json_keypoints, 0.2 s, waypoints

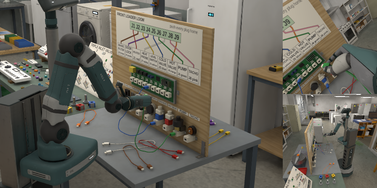R 197 518 298, -32 93 -19, 95 32 -6, 5, tips 15 31 124, 16 58 126, 6 45 63. Base. Camera 1094 -1211 995, -44 83 -33, 88 47 -1
{"arm": {"points": [236.0, 406.4, 320.7, 185.5, 513.7, 298.3, 209.3, 521.7, 296.8], "thumb": [15.2, 31.4, 124.5], "index": [15.6, 58.3, 125.7], "middle": [6.4, 44.9, 63.4]}, "base": [0.0, 0.0, 0.000]}

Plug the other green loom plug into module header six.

{"arm": {"points": [247.7, 398.4, 340.8, 203.3, 508.4, 320.3, 222.4, 514.1, 319.1], "thumb": [16.8, 50.7, 117.7], "index": [18.9, 38.5, 117.8], "middle": [6.3, 44.8, 63.2]}, "base": [0.1, 0.0, 0.000]}
